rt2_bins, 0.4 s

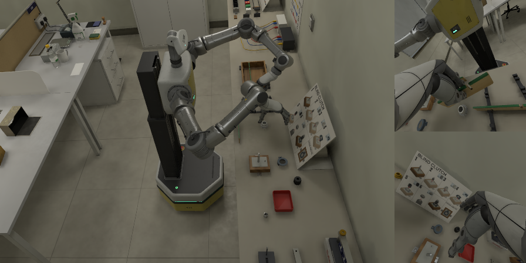R 560 -381 340, 0 0 -100, 100 0 0, 104, tips 9 -10 133, 25 112 135, 6 113 135, -11 113 131. L 546 12 187, -6 -3 -100, 91 40 -7, 1, tips 17 -40 134, 26 -56 135, 6 -58 135, -11 -47 60. Base. Camera 384 -1489 1445, -13 68 -72, 99 7 -11

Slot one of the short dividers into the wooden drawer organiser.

0 128 128 128 128 128 128 0 128 128 128 128 128 128 128 128 128 128 128 128 123 203 128 128 127 48 255 127 128 128 128 128 128 128 128 128 128 128 128 128 128 128
